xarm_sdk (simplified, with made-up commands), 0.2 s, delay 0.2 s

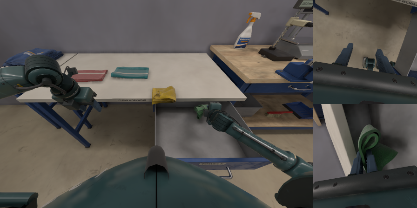R 523 -310 793, 83 -23 -52, -53 1 -85, 10. L 404 276 924, 27 0 -96, -2 -100 0, 57. Base. Head 0 46. Camera 110 0 1254, 70 0 -72, 0 -100 0
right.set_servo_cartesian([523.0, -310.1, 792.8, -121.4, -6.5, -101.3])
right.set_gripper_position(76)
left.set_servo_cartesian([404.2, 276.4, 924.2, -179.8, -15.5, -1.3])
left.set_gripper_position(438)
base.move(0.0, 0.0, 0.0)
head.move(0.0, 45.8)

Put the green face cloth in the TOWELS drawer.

right.set_servo_cartesian([529.8, -303.6, 769.9, -121.7, -6.6, -101.3])
right.set_gripper_position(44)
left.set_servo_cartesian([404.2, 276.5, 924.2, -179.9, -15.6, -1.3])
base.move(-0.2, 0.0, 0.0)
head.move(-0.1, 45.8)
